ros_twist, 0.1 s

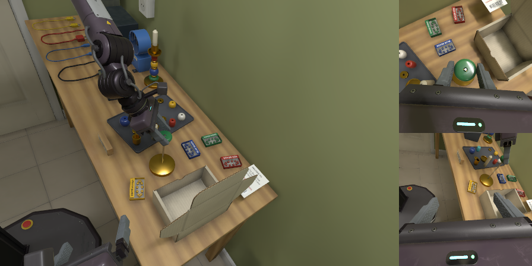R 354 -192 210, 10 82 -57, 91 16 38, 110. L 527 87 168, 58 -13 -80, -23 -97 0, 44. Base. Camera 434 -367 713, 27 61 -74, 96 -22 17

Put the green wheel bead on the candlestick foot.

right_twist: {linear: {x: 0.000, y: 0.000, z: 0.000}, angular: {x: 0.00, y: 0.00, z: 0.00}}
right_gripper: {position: 0.110}
left_twist: {linear: {x: -0.001, y: 0.005, z: -0.131}, angular: {x: -0.01, y: -0.03, z: 0.00}}
left_gripper: {position: 0.039}
cmd_vel: {linear: {x: 0.000, y: 0.000}, angular: {z: 0.00}}
